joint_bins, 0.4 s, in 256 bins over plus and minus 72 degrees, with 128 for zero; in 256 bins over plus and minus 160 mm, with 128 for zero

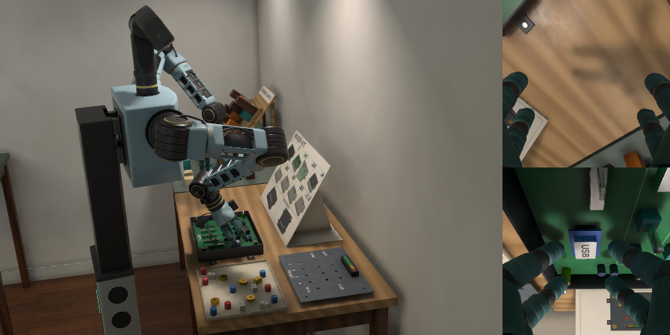R joints 80 -1 -131 117 -139 83 -125, 294 -12 48, 47 -7 -88, 15 99 0, 36, tips 18 -26 131, 19 26 131, -19 26 131, -19 -26 131. L joints -26 127 -7 132 94 -42 -2, 327 328 156, 0 0 -100, -65 76 0, 99, tips 19 58 131, 19 -58 131, -19 -58 131, -19 57 131. Torso joints 832. Base. Camera -194 -1650 902, 29 89 -34, 94 -33 -4

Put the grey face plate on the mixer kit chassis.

136 140 135 134 139 128 128 81 128 128 128 128 128 128 128 128 128 128 128 128 128 128 128 128 128 128 128 225 128 128 128 128 128 128 128 128 128 128 128 128 128 128 128 128
